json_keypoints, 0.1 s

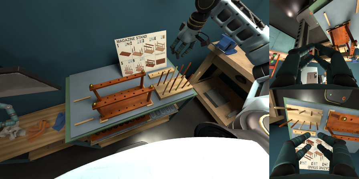R 469 -351 1153, 10 3 -99, -22 98 1, 17, tips 19 -17 131, 19 16 131, -19 16 131, -19 -16 131. L 346 382 1104, -30 -53 -79, 87 -50 0, 0, tips 19 8 130, 19 -5 131, -19 -7 130, -19 6 131. Base. Head -16 57. Camera 121 -19 1472, 53 -15 -84, -28 -96 0
{"right": {"points": [456.8, -354.6, 1272.7, 473.2, -368.7, 1153.3, 465.2, -333.0, 1153.6], "thumb": [18.6, -16.5, 131.4], "index": [18.6, 16.3, 130.7], "middle": [-18.6, 16.0, 130.8], "ring": [-18.6, -16.2, 131.0]}, "left": {"points": [382.8, 445.8, 1198.6, 355.2, 377.2, 1103.6, 337.8, 387.1, 1103.6], "thumb": [18.8, 8.4, 130.2], "index": [18.6, -4.7, 130.6], "middle": [-18.6, -7.4, 130.1], "ring": [-18.6, 5.8, 130.6]}, "base": [0.0, 0.0, 0.000], "head": [-0.284, 0.989]}

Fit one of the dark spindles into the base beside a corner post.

{"right": {"points": [462.4, -346.1, 1252.0, 485.4, -362.0, 1133.7, 484.2, -324.1, 1134.5], "thumb": [18.6, -16.8, 131.5], "index": [18.6, 17.0, 130.9], "middle": [-18.6, 16.8, 131.0], "ring": [-18.6, -17.0, 131.3]}, "left": {"points": [382.9, 445.7, 1198.7, 355.2, 377.1, 1103.7, 337.9, 387.0, 1103.6], "thumb": [18.8, 7.0, 129.8], "index": [18.6, -1.3, 129.3], "middle": [-18.6, -4.4, 128.6], "ring": [-18.6, 2.8, 129.0]}, "base": [0.0, 0.1, 0.000]}
